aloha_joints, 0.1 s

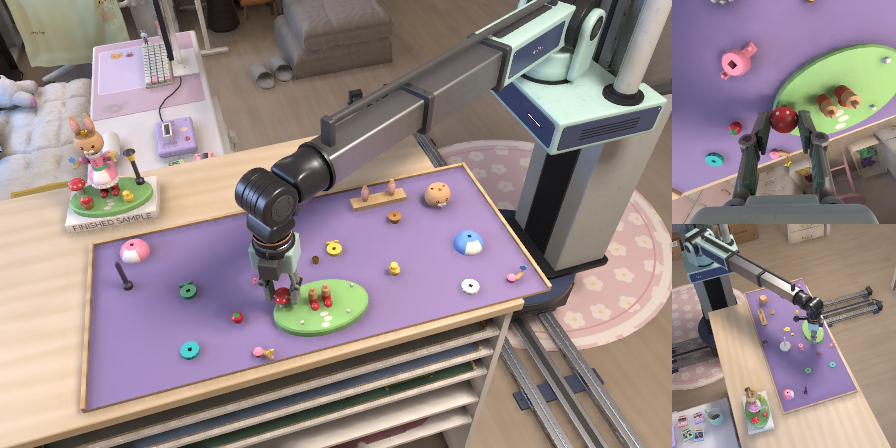R joints -29 93 217 217 0 -93 147, 828 439 900, 1 0 -100, -89 46 -1, 34. Torso joints 591. Base. Camera 879 1042 1669, -17 -68 -71, -96 29 -4
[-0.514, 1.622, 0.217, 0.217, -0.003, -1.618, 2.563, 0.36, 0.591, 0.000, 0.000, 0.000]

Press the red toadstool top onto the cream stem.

[-0.513, 1.622, 0.218, 0.218, -0.002, -1.623, 2.563, 0.00, 0.590, 0.000, 0.000, 0.000]
